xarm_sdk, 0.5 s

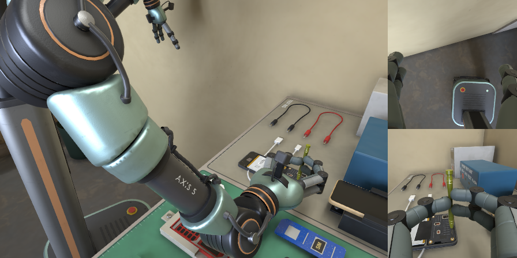R 337 -519 79, 98 18 0, 18 -98 2, 0, tips 0 -10 130, 12 6 131, -12 6 131. L 439 242 161, 37 0 -93, 0 -100 0, 126, tips 0 75 145, 12 -74 147, -12 -74 147. Base. Camera -75 -741 398, 47 72 -51, 84 -55 0
right.set_servo_cartesian([336.9, -519.5, 79.1, 100.3, -89.0, 90.3])
right.set_gripper_position(0)
right.move_thumb(0.0, -10.1, 130.2)
right.move_index(11.5, 6.1, 131.3)
right.move_middle(-11.5, 5.7, 131.1)
left.set_servo_cartesian([439.4, 241.8, 160.9, -179.8, -21.8, -0.1])
left.set_gripper_position(850)
left.move_thumb(0.0, 75.1, 145.4)
left.move_index(11.5, -74.1, 146.5)
left.move_middle(-11.5, -74.1, 146.5)
base.move(0.0, 0.0, 0.0)

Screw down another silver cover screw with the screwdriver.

right.set_servo_cartesian([335.3, -520.9, 77.1, 98.2, -88.9, 76.4])
right.move_thumb(0.0, 5.8, 121.9)
right.move_index(11.5, -11.8, 116.9)
right.move_middle(-11.5, -12.5, 114.0)
left.set_servo_cartesian([439.6, 241.5, 160.7, -179.8, -21.8, -0.1])
base.move(0.0, 0.1, 0.0)
